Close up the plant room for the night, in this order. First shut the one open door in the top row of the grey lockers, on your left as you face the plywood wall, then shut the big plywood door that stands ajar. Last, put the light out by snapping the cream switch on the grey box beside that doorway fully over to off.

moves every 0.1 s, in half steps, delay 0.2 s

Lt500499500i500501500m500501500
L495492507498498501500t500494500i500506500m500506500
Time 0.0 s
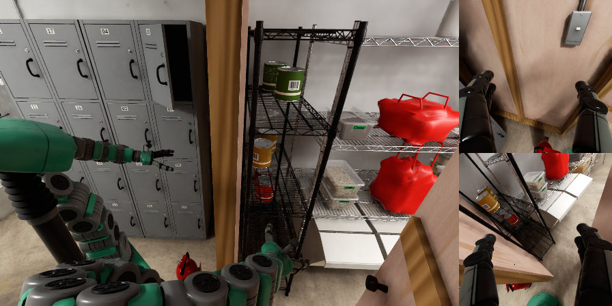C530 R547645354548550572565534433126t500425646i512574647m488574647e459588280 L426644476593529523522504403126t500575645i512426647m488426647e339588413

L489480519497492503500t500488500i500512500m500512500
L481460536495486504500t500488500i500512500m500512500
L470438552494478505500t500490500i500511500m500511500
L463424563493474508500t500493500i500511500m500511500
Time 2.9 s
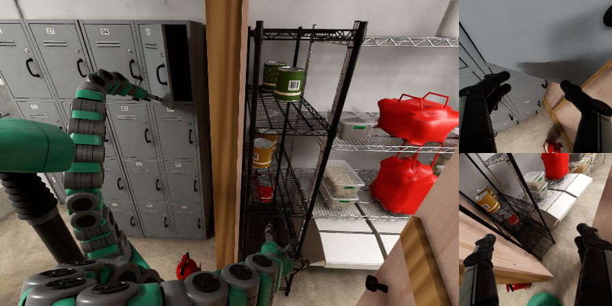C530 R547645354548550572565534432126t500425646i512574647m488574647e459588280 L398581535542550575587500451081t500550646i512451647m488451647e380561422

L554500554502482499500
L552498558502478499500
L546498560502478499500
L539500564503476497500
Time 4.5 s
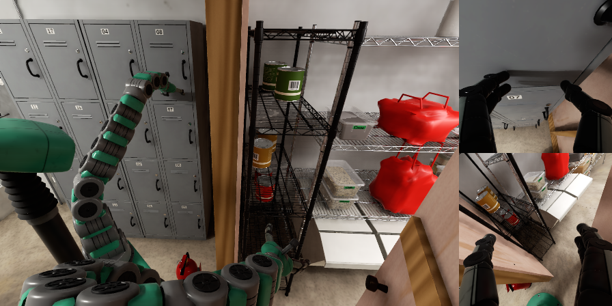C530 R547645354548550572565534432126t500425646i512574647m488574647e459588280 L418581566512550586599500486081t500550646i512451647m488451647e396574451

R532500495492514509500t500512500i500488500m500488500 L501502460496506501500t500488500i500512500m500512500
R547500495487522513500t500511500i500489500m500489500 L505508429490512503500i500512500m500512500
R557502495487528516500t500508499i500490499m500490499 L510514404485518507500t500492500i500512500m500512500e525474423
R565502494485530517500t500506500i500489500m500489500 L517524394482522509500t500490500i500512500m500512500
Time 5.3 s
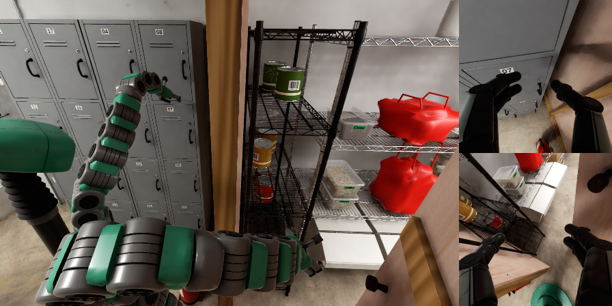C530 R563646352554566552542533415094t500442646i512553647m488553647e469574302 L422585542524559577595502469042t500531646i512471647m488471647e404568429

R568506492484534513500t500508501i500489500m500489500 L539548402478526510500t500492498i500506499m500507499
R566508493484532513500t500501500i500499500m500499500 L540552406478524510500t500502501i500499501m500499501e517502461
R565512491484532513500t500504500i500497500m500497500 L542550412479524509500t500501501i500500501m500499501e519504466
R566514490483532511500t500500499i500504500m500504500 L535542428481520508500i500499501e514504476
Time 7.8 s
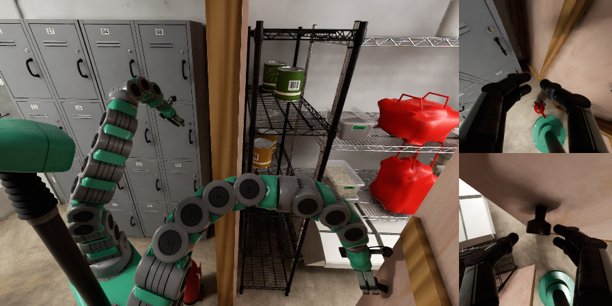C530 R610663339547588488471503404056t500463645i512537647m488537647e515590354 L436604504538579549579500439011t500515645i512486647m488487647e410567410

R504504499 Lt500495500i500506500m500506499
Rt500503500i500498500m500498500 Lt500495500i500506500
Rt500510500i500491500m500491500 Lt500498499i500503499
Rt500512500i500488500m500488500 Lt500489494i500509495m500509496
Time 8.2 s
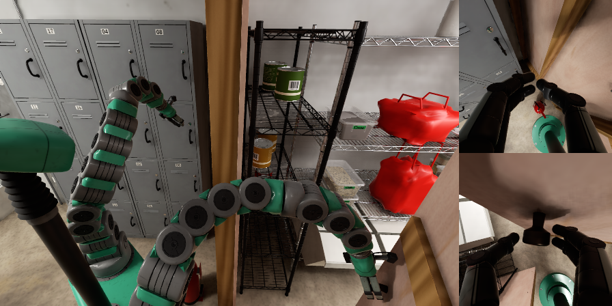C530 R612665338547587488471503404053t500464645i512535647m488535647e518591353 L436604504538579549579500439000t500509645i512492647m488494647e410567410

Rt500511500i500488500m500488500 Lt500479488i500517491m500517491
Rt500503499i500498499m500498499 Lt500475485i500520489m500520489
Rt500514495i500492497m500490497 Lt500483491i500513494m500514493
Rt500525489i500483494m500481493 Lt500491495i500507497m500508496
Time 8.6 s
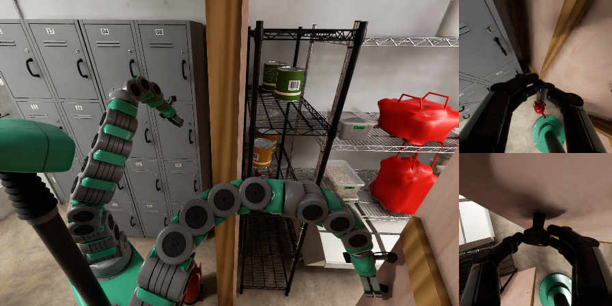C530 R612665338547587488471503404036t500473646i512526647m488527647e518591353 L436604504538579549579500439000t500504643i512498645m488498645e410567410

Rt500531485i500478492m500476491 Lt500498498i500502499m500503499
Rt500528487i500481493m500477492 Lt500503501i500498501m500499501
Rt500523491i500485495m500481494
Rt500524491i500483495m500479494 Lt500501500m500499500
Rt500521492i500486496m500481495
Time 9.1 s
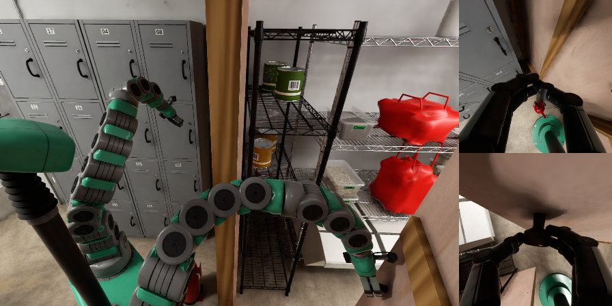C530 R612665338547587488471503404032t500476644i512524646m488527646e518591353 L436604504538579549579500439000t500505644i512497646m488498646e410567410

Rt500525491i500483495m500479494
Rt500529487i500480493m500475492
Rt500530486i500478492m500474491
Rt500528488i500481494m500477492e502488490
Re503482485
Re502482483
Re503484485
R497500500t500522492i500486496m500482495
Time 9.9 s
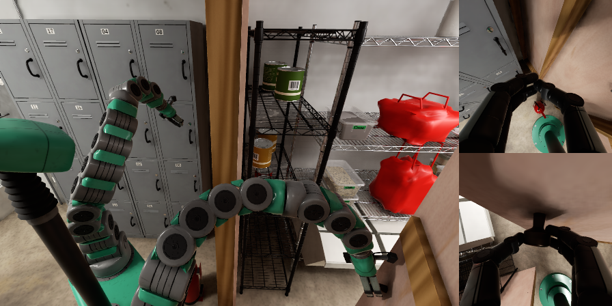C530 R612665338547587488471503404032t500475645i512524646m488526646e518589351 L436604504538579549579500439000t500505644i512497646m488497646e410567410

R491500502e495488491
R482500507500498500500e486486496 Lm500501500
R466500512500496500500t500525490i500483494m500479493 Li500501500
R453500518498494501500t500528488i500481493m500477492
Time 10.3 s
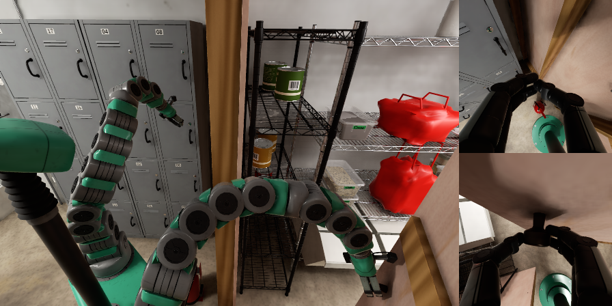C530 R612665338548587488471503404033t500475645i512524646m488526646e518587349 L436604504538579549579500439000t500505644i512497646m488497646e410567410

R435500524498494501500t500531486i500479492m500475491
R420500529500492500500t500528488i500481494m500477492 Lt500499500
R406498533501490502500t500523491i500485495m500481494
R398500533500490503500t500522492i500486496m500482495
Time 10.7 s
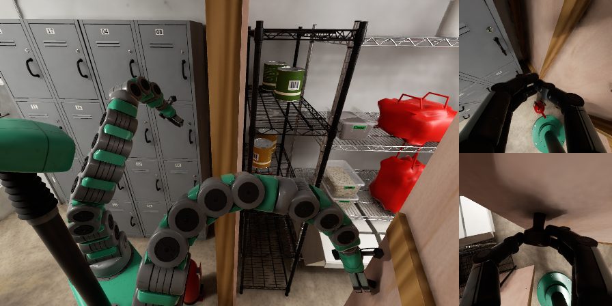C530 R603665342548587490475503403032t500475645i512524646m488526646e510584351 L436604504538579549579500439000t500506644i512497646m488497646e410567410

R397500532500490503500t500524491i500485495m500481494
R397500529498490501500t500527489i500483494m500478493
R399500528498488501500t500530487i500481493m500476492
R395500526500490503500t500531486i500479493m500475491
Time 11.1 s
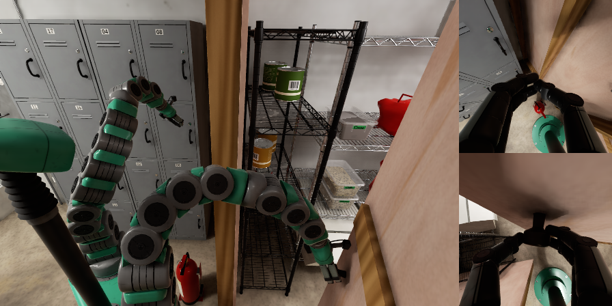C530 R583665349549587494482503402033t500475645i512523646m488526646e491580353 L436604504538579549579500439000t500505644i512497646m488497646e410567410

R395500523500490503500
R394500521500490503500t500528488i500482494m500477492
R395500520500488503500t500529487i500481493m500476492
R395500516500490503500t500531486i500480492m500475491
